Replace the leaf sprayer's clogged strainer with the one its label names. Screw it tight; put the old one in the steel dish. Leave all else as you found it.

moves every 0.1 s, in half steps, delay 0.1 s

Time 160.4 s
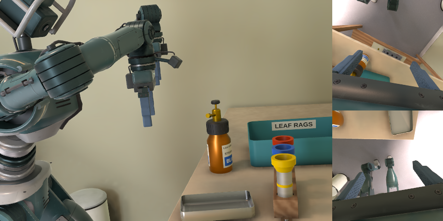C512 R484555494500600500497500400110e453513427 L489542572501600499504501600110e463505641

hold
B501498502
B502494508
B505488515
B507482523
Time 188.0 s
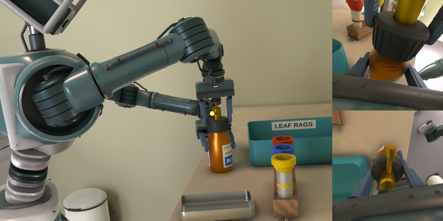C512 R532574541501600500402501481065e514508468 L533592537507534406400500492072e458557608

R498498502500394502500
R498498500500392502500
R500500500502394500500e502506498
R498500500500394500500
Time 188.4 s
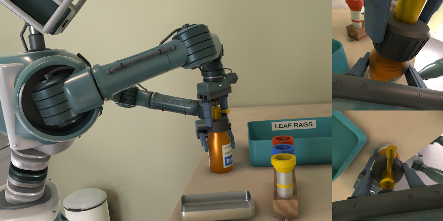C512 R532574541500600500446500416065e515511468 L533592537507534406400500492072e458557608

R498498500500394500500
R500500500500394500500
R500500500500394500500
R500500500500394500500
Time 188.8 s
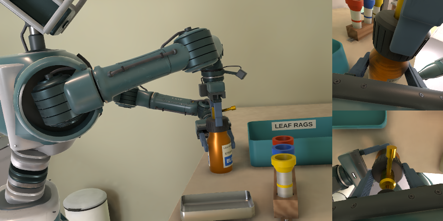C512 R532574541501600500524500403065e515514467 L533592537507534406400500493072e458557608

R500500500500394502500
R500498500500404500500
R500498498500422500500e500500498
R500496500500448500500
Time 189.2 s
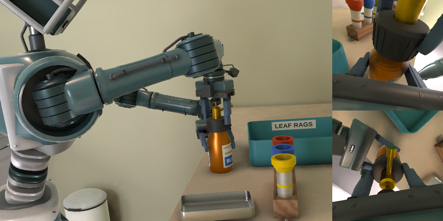C512 R532574541500600500584500445065e516516467 L533592537507534406400500492072e458557608

R500492500500476500500
R500492500
R500494500
R500496500
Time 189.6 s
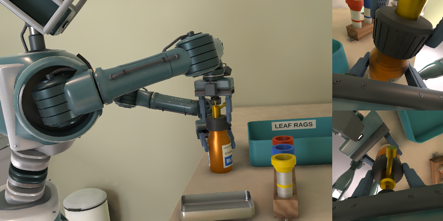C512 R532573541500600500592500460065e516515467 L533592537507534406400500492072e458557608

R500496500
hold
hold
hold
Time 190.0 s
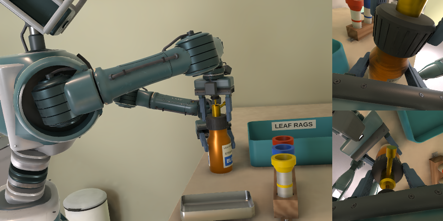C512 R532572541500600500592500460065e516515467 L533592537507534406400500493072e458557608

R500484500500502500500
R500468500500506500500
R500464500500514500500
R500468500500522500500
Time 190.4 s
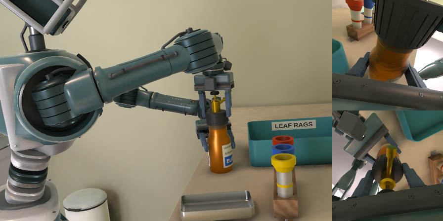C512 R532567541500600500589500455065e515512467 L533592537507534406400500492072e458557608

R500466500500530500500
R500460500500534500500
R500460500500536500500
R500460500500538500500
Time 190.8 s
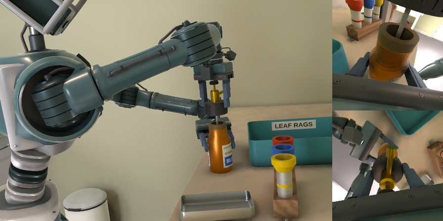C512 R532559541500600500575500434065e514508468 L533592537507534406400500492072e458557608

R500460500500536500500
R500460500500536500500
R498460500500536500500
R500460500500536500500
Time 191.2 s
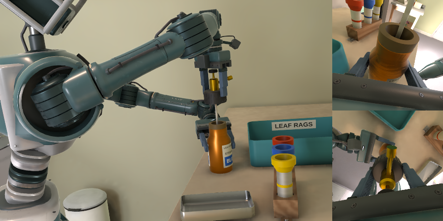C512 R532550541500600500554500416065e512503468 L533592537507534406400500492072e458557608

R502462496500536500500
R505466488500536500500
R510478471500536500500e498480476
R516492453500536500500
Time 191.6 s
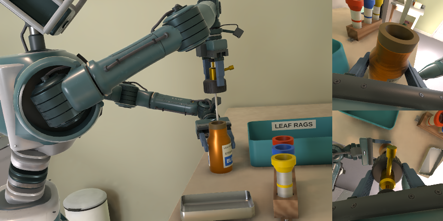C512 R533543538500600500528500404065e511499466 L533592537507534406400500492072e458557608

R521500441500536500500
R523502438500536502500
R523502436500536502500
R523504436500536500500
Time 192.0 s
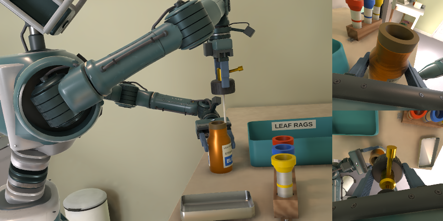C512 R538543524500600500500500400065e513499454 L533592537507534406400500492072e458557608

R523504436498536500500
R523502436498536500500
R523502436500538500500e494496447
R521502437500536500500
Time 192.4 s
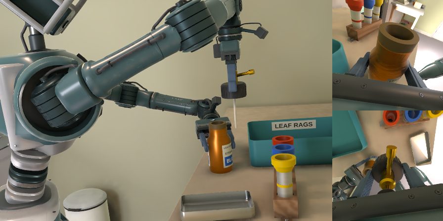C512 R543544510500600500472500404065e512499442 L533592537507534406400500493072e458557608

R523502438500536500500
R523502436500536500500
R523504436498536500500
R521504435498536500500
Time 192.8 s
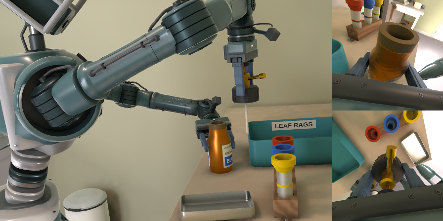C512 R548545496500600500447500415065e510500431 L533592537507534406400500492072e458557608

R523502438500536500500
R523502438500536500500
R523504436500536500500e485502463
R523502436500536500500e485500465
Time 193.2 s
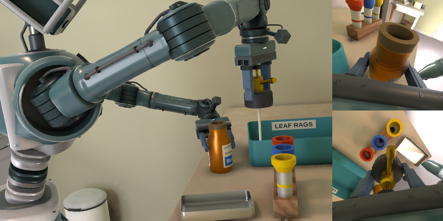C512 R553546482500600500425500433065e508501422 L533592537507534406400500492072e458557608

R523502438500536500500
R523502442498534500500
R518502449498530500500
R515502457500524500500
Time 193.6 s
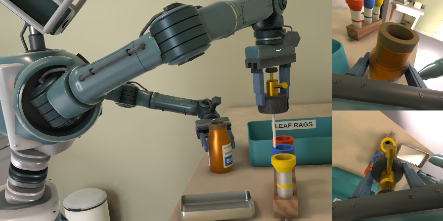C512 R558546469500600500411500455065e505502416 L533592537507534406400500492072e458557608

R510500469500518500500
R508500481500512500500
R505500490
hold
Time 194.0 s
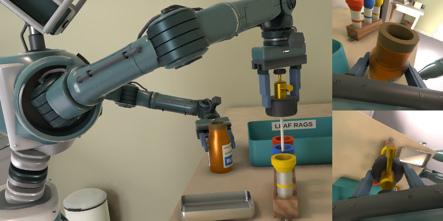C512 R560547464500600500407500464065e504503414 L533592537507534406400500492072e458557608

R498500500500500500500
hold
R500500500
R498512500
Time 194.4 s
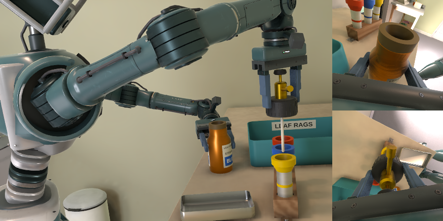C512 R560547464500600500407500464065e504503414 L533592537507534406400500492072e458557608

R496530498
R498550496
R498566498
R498574500e503520492
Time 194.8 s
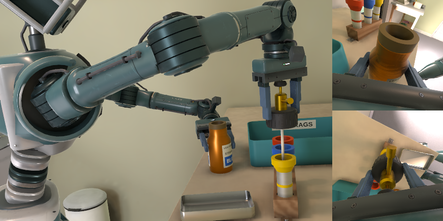C512 R559557463500600500407500464065e505508412 L533592537507534406400500492072e458557608

R498572500
R500560500
R500546500
R500534500
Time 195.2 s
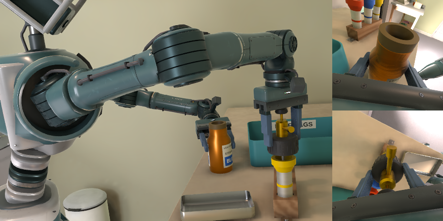C512 R559571463500600500407500464065e505512411 L533592537507534406400500492072e458557608

R500524500
R500512500
hold
hold
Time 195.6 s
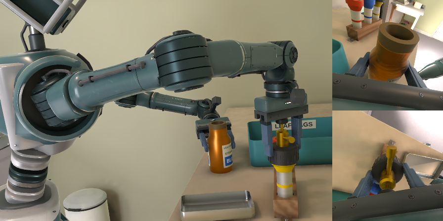C512 R559574463500600500407500464065e506513411 L533592537507534406400500492072e458557608

R500512500
R500524500
R500528500
R498524500
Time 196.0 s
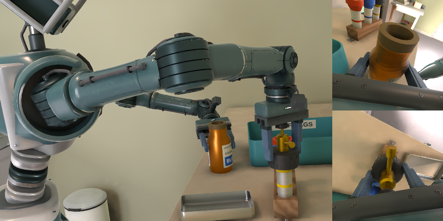C512 R559579463500600500407500464065e506515411 L533592537507534406400500492072e458557608

R498514500
hold
hold
R500506498500500502518
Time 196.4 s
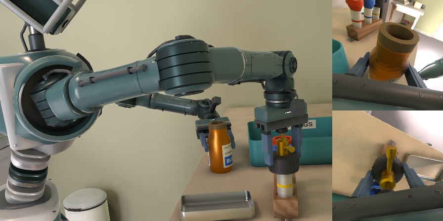C512 R559580464501600500407501464065e506515410 L533592537507534406400500492072e458557608

hold
R500502500
hold
R500490500
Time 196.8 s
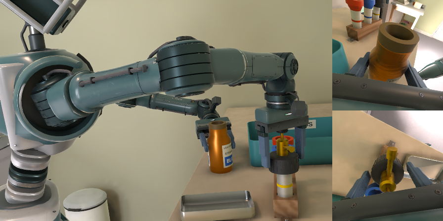C512 R559580463500600500407500464083e506515411 L533592537507534406400500492072e458557608

R500476500
R497468512506502500500
R490470527514502503500
R482476545523502508500
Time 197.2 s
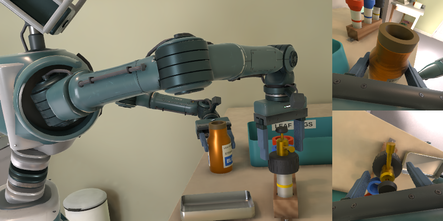C512 R558575466499600505407501464083e506514410 L533592537507534406400500492072e458557608

R479482559529502510500
R477488564533502511500e500506498
R477488568533504511500
R477486568533504511500
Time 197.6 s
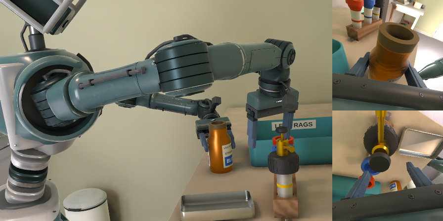C512 R553571480491596528406502467083e506516410 L533592537507534406400500492072e458557608

R475488568535502511500
R475490566535502511500
R477490564535504511500
R477492566535504511500
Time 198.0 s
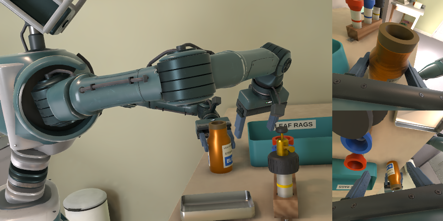C512 R548569495485584553405502469083e506520409 L533592537507534406400500492072e458557608

R477494566533504509500
R477494564533502509500e502522500
R477496564535502511500e504522504
R477498564535504511500e506532506
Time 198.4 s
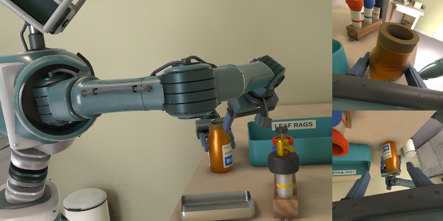C512 R543568510480566573404503472083e507525410 L533592537507534406400500492072e458557608

R477500564533504511500
R477500562535502511500
R477502562535502511500
R479504561533504511500
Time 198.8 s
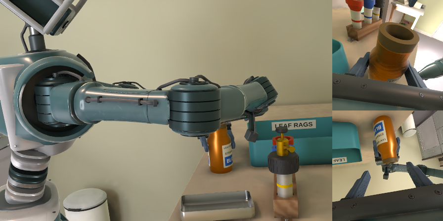C512 R538568524477543587403502474083e509536413 L533592537507534406400500492072e458557608

R479504561533504511500
R480504557531502508500
R482506549527502508500
R487510543520502506500
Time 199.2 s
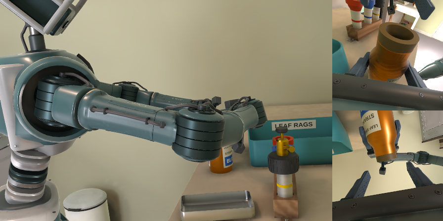C512 R533569536477520595403500476083e509549418 L533592537507534406400500492072e458557608

R489518537512502503500
R492524529
R492524521502500500500
R495516514
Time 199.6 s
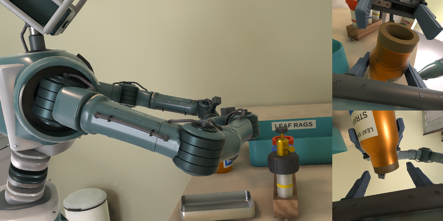C512 R531574543477514596403500477083e509555424 L533592537507534406400500492072e458557608

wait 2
R500500500
hold
R500500500500500500460
R500500500500500500460
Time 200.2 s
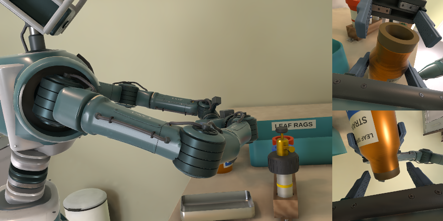C512 R531574544477514596403500477082e509556424 L533592537507534406400500492072e458557608

R500500500500500500460
R500500500500500500460
R500500500500500500460
R500500500500500500460
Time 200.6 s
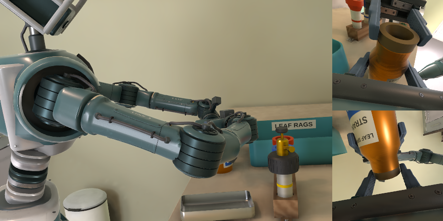C512 R531574544478514596403500477053e509556424 L533592537507534406400500493072e458557608

R498500500500500500490
R498500500500500500490
R500494500500500500490
R500482500
R502466500e506476496
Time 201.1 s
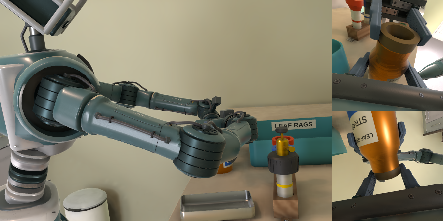C512 R531573544478514596403500478053e509555424 L533592537507534406400500492072e458557608

R500458500e508470497
R500444500
R500434500
R502418500
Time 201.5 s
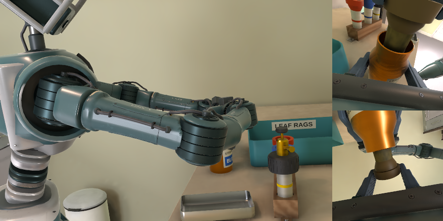C512 R531561544478514596403500477053e511547423 L533592537507534406400500492072e458557608

R500406500
R500406496498496498500
R503424488494490494500
R506452480489486487500
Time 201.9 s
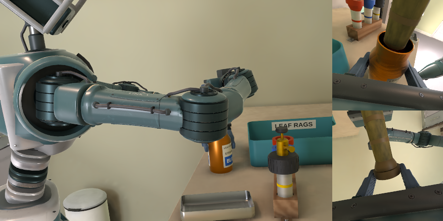C512 R532542543475517595403502474053e513536422 L533592537507534406400500492072e458557608

R506482474485482481500
R504504468482478479500e506464506
R503514464482476479500
R497518462482476477500
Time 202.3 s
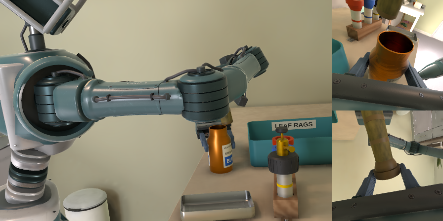C512 R533541536464533587410512458053e514528423 L533592537507534406400500492072e458557608

R489526459482478477500
R483532455482478479500
R478536450480476478500
R474538448480478478500
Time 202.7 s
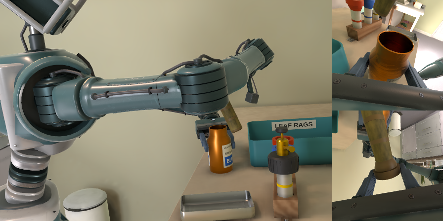C512 R529548526458552574422520441053e513525421 L533592537507534406400500492072e458557608

R472542446482478479500
R470546444482476479500
R468548443482476479500e488486477
R468548443482478477500
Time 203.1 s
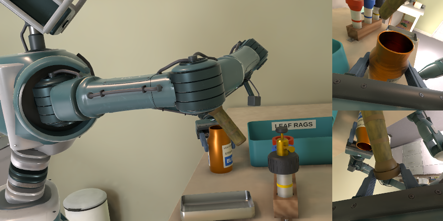C512 R523558514456569558437522426053e510523416 L533592537507534406400500492072e458557608

R468546441482478477500
R468548441480476478500
R470548442480478478500
R470546442482478479500
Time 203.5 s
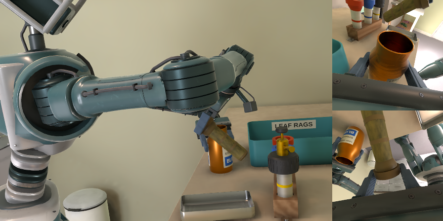C512 R516569501462583540454520413053e507522410 L533592537507534406400500492072e458557608

R470544442482476479500
R470546444480478478500
R472546444482478479500
R472544442482478479500
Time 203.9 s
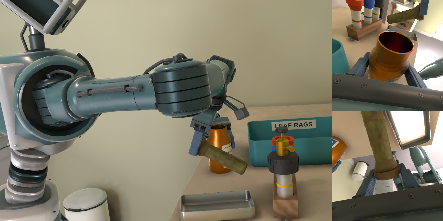C512 R510579488471593521473514405053e503523404 L533592537507534406400500492072e458557608

R472542444482478479500
R476538450483480481500
R479532456485482485500e489496489
R485526467489486487500e491500489
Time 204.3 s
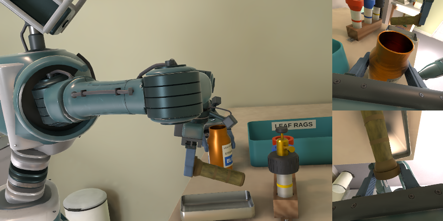C512 R505587476483598506490504401053e499523400 L533592537507534406400500492072e458557608

R490516477493492491500e493502491
R493510485494496496500
hold
hold
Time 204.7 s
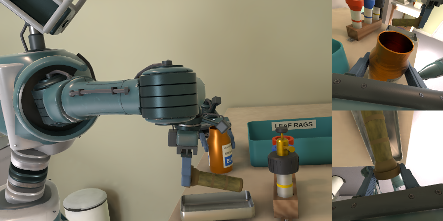C512 R503590473488599501494500400053e498523399 L533592537507534406400500492072e458557608

hold
R500514500
R500528500
R500536500
